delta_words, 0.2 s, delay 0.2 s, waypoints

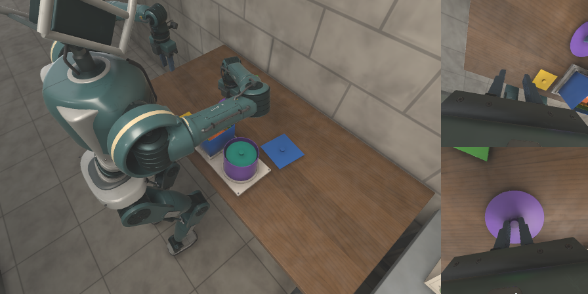R 28 787 773, -1 100 0, 72 1 -69, 18. L -235 632 852, 0 100 0, 74 0 -68, 37. Base. Camera 811, -2 83 56, 100 2 0

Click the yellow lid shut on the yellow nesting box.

R up 10 tipaway 0 close 6 L right 5 down 5 near 10 B500500500
